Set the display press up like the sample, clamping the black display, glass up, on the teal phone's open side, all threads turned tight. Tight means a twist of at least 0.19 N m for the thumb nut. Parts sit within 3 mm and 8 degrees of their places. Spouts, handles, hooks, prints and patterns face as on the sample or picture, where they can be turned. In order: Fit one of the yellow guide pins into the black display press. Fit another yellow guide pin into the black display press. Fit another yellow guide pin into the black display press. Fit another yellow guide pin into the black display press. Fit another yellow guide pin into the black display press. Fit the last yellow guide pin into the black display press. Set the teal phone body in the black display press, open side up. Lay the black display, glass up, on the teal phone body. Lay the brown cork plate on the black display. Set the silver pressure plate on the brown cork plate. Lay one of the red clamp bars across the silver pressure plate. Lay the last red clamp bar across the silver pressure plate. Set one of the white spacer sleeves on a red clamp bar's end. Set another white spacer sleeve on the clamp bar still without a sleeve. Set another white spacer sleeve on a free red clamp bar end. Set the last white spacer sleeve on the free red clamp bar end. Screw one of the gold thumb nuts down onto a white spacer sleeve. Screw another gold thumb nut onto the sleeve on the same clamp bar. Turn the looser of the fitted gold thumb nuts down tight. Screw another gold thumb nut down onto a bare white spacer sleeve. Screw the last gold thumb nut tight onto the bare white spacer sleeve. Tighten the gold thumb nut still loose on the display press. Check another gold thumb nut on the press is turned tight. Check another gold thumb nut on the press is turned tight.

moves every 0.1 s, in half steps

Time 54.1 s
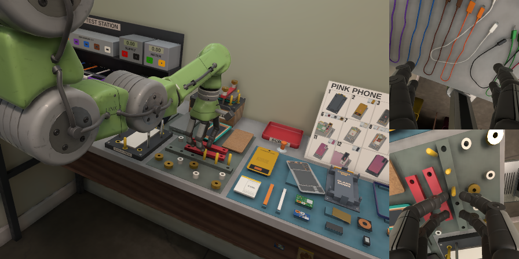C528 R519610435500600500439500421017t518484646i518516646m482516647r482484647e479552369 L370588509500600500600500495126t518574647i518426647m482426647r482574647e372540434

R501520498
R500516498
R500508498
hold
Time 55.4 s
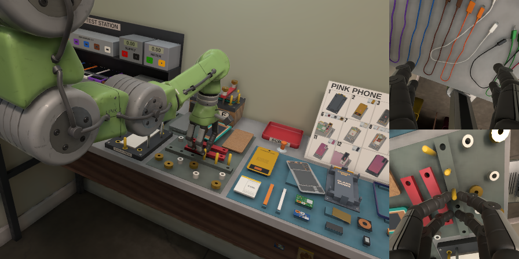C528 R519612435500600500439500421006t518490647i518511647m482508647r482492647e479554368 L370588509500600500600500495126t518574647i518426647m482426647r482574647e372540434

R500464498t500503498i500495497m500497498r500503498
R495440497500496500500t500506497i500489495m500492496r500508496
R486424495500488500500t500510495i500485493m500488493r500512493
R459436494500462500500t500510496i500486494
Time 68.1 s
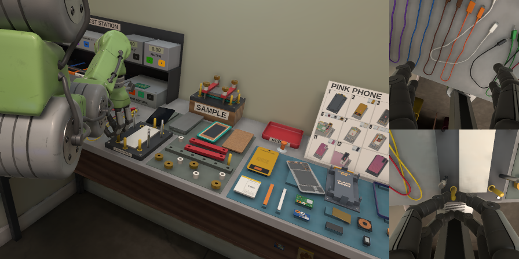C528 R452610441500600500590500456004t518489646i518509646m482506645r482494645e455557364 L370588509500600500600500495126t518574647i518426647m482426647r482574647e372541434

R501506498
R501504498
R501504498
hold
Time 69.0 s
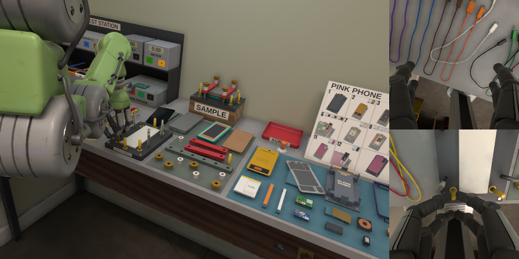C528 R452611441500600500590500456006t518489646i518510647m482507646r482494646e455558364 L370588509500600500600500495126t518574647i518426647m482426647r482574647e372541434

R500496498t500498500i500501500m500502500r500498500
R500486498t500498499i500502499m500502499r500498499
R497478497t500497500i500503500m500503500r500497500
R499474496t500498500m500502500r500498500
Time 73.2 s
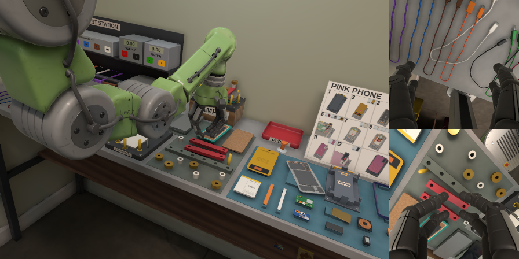C528 R524599437499600500402499481016t518484647i518516646m482516647r482484647e483558374 L370588509500600500600500495126t518574647i518426647m482426647r482574647e372541434

R609514481501596498500
R594528480500584498500
R568534483500560498500
R540532488501538498500
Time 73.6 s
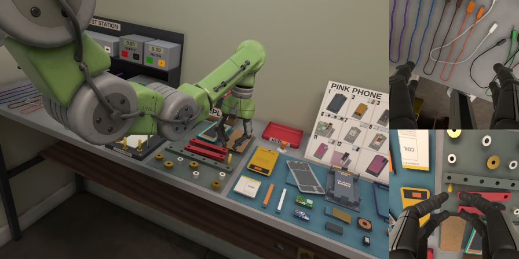C528 R542605433499600499406500534016t518484647i518516646m482516646r482484647e493559376 L370588509500600500600500495126t518574647i518426647m482426647r482574647e372541434

R517520494501518498500
hold
hold
hold
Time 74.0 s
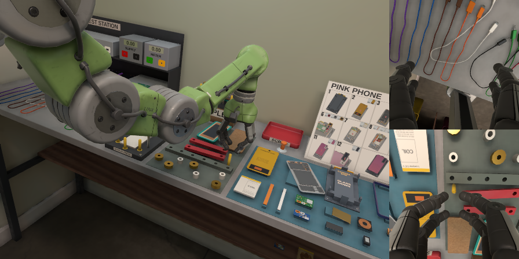C528 R543607433500600500408500538016t518484647i518516646m482516646r482484647e494560375 L370588509500600500600500495126t518574647i518426647m482426647r482574647e372541434

hold
hold
R499510496
R499518496
R499524496
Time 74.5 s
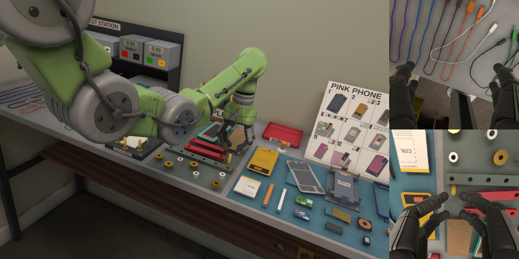C528 R543609433500600500408500538016t518484647i518516646m482516646r482484647e494561375 L370588509500600500600500495126t518574647i518426647m482426647r482574647e372541434

R500520498
R500516498
R500508498
hold
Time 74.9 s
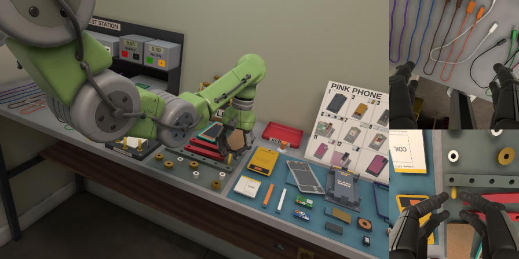C528 R543613433500600500408500538016t518484647i518516646m482516646r482484647e494562375 L370588509500600500600500495126t518574647i518426647m482426647r482574647e372541434

hold
hold
R499500496t500505500i500496500m500495500r500505500
R499502494
Rt500505500i500496500m500495500r500505500
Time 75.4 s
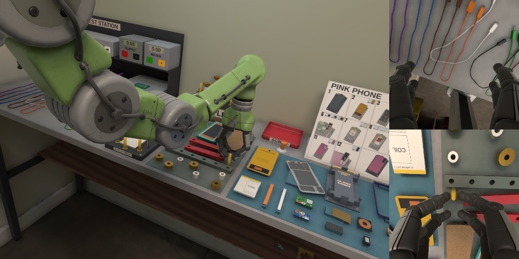C528 R543613433500600500408500538009t518488647i518513646m482513647r482487647e493562374 L370588509500600500600500495126t518574647i518426647m482426647r482574647e372541434

Rt500505500i500496500m500495500r500505500
Rt500505500i500496500m500495500r500505500
R500494498t500501500i500500501m500495500r500505500
R500482498t500499500i500500499m500495500r500505500
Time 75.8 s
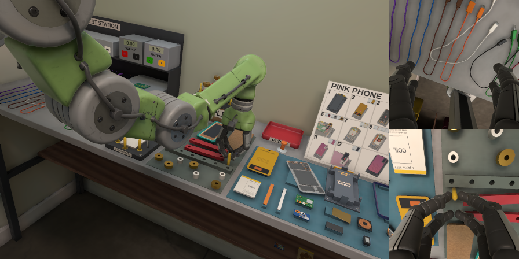C528 R543613433500600500408500538007t518490647i518513648m482508647r482492647e493562374 L370588509500600500600500495126t518574647i518426647m482426647r482574647e372541434

R496464501t500504499i500495498m500497499r500503499
R478436512t500508497i500489496m500493496r500507496
R457416525t500512495i500485494m500488493r500512493
R432418540500502502500
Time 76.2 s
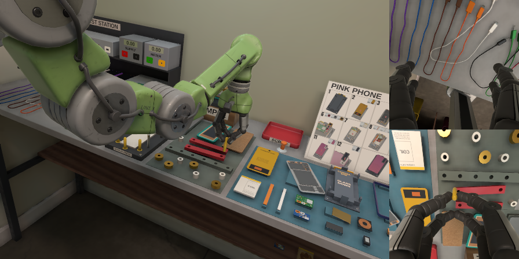C528 R537599437501600500408500538004t518492647i518511647m482506645r482494646e492558376 L370588509500600500600500495126t518574647i518426647m482426647r482574647e372541434

R414438551i500485494
R405464557
R406484559500502500500
R406498559
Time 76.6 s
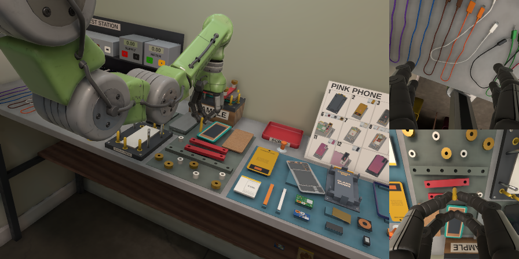C528 R517593449500600500408500540004t518492647i518511647m482506645r482494645e485554383 L370588509500600500600500495126t518574647i518426647m482426647r482574647e372541434

R407498556500502500500
R407498556500502502500
R405498557500502502500
R407498556
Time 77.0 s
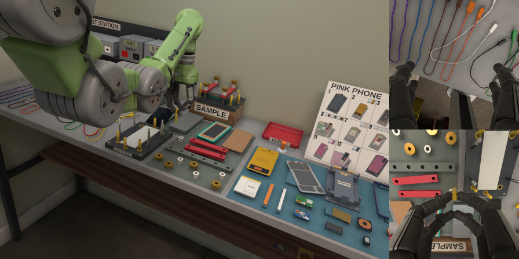C528 R497593461500600499409500541004t518492647i518511647m482506645r482494645e476553390 L370588509500600500600500495126t518574647i518426647m482426647r482574647e372541434

R407500556502502500500
R407510555
R408524554502502501500
R418546550500502502500e463480532
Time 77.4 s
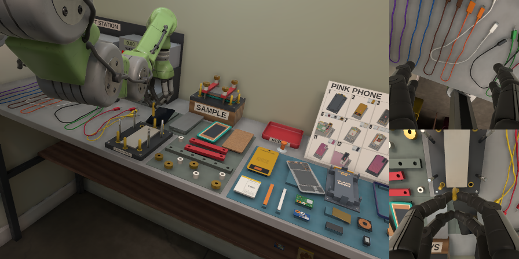C528 R478597474500600499409500542004t518492647i518511647m482506645r482494645e468551398 L370588509500600500600500495126t518574647i518426647m482426647r482574647e372541433

R432564542
R456560523502502501500
R482542509
R496520499
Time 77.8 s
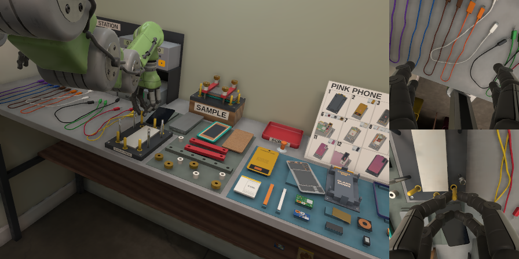C528 R470608479500600499410500543004t518492647i518511647m482506645r482494645e463549402 L370588510500600500600500495126t518574647i518426647m482426647r482574647e372540433

hold
hold
hold
R503504495
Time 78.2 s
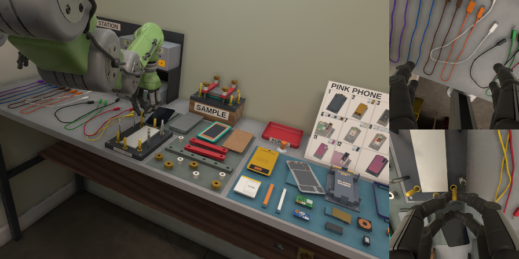C528 R470608479500600500410500543004t518492647i518511647m482506645r482494645e463549402 L370588509500600500600500495126t518574647i518426647m482426647r482574647e372540433

R505508495
R502510493
R501508496
R501506496
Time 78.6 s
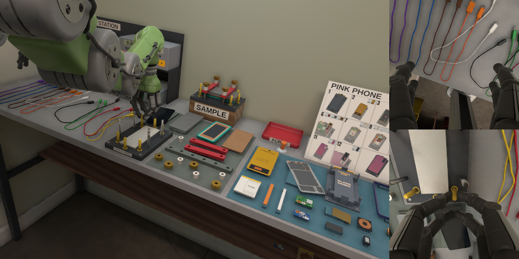C528 R470610478499600500410500543004t518492647i518511647m482506645r482494645e463550401 L370588509500600500600500495126t518574647i518426647m482426647r482574647e372540433

R501504496
hold
R499502496
hold
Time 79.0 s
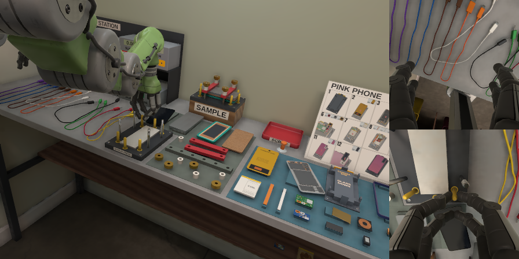C528 R470611478500600500410500543004t518492647i518511647m482506645r482494645e463550401 L370588509500600500600500495126t518574647i518426647m482426647r482574647e372540433

hold
R501500496
hold
hold
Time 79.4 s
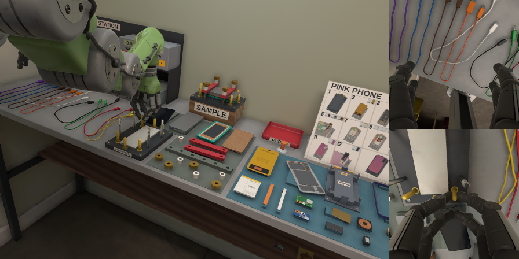C528 R470611478500600500410500543004t518492647i518511647m482506645r482494645e463550401 L370588509500600500600500495126t518574647i518426647m482426647r482574647e372540433

hold
Rt500505498i500493498m500494498r500506498
R501496496t500499500i500499500m500499500r500501500
Ri500501500m500501500r500499500
R501494498t500498500i500501500m500502500r500498500
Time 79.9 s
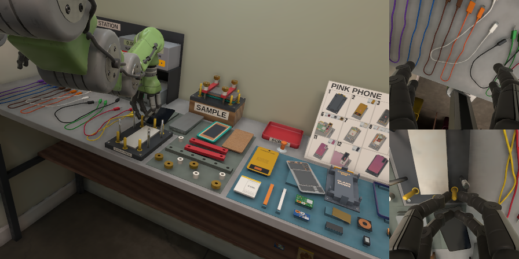C528 R470611478500600500410500543007t518490647i518513647m482507646r482493646e463551401 L370588509500600500600500495126t518574647i518426647m482426647r482574647e372540433

R500486498i500502499m500502499r500498499
R498476499t500498500i500503500m500503500r500497500
R500474498t500496499i500504499m500506500r500494500
R500476498i500502500m500506501
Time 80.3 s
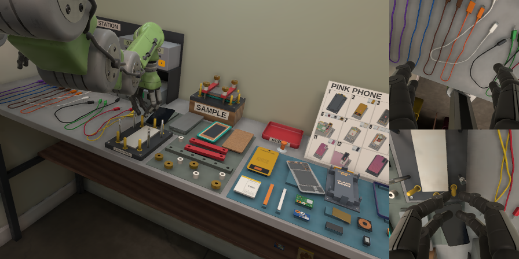C528 R470607479500600500410500543013t518487647i518516647m482511646r482489646e463550401 L370588509500600500600500495126t518574647i518426647m482426647r482574647e372540433

R501484496i500500499
Rt500499500i500499500r500497501
hold
Rm500501500
Rt500502500i500498500m500498500r500502500
Rt500504500i500496500m500496500r500505500
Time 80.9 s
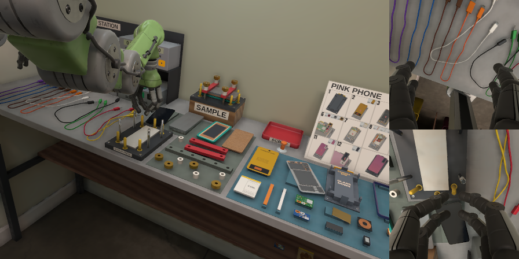C528 R470606479500600500410500543014t518485646i518515646m482514646r482485647e463549402 L370588509500600500600500495126t518574647i518426647m482426647r482574647e372540433

R501500498t500504500i500496500
Rt500504500i500496500m500495500r500505500
R501500496t500504500i500495500m500495500r500505500
R499502496t500504500m500495500r500505500
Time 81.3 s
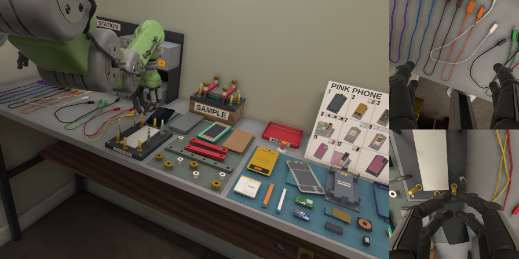C528 R470606479500600500410500543004t518490646i518510646m482509647r482491647e463549402 L370588509500600500600500495126t518574647i518426647m482426647r482574647e372540433

R499506496t500504500i500495500m500495500r500505500
R501510496i500498500m500499500r500501500
R500514494t500504498i500493497m500492496r500508496
R500516494t500505497i500491496m500490495r500510495
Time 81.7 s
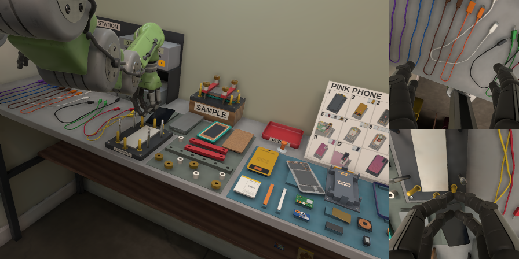C528 R470608479500600500410500543000t518494646i518507647m482507647r482493647e463550402 L370588509500600500600500495126t518574647i518426647m482426647r482574647e372540433

R499518494t500505498
hold
hold
hold
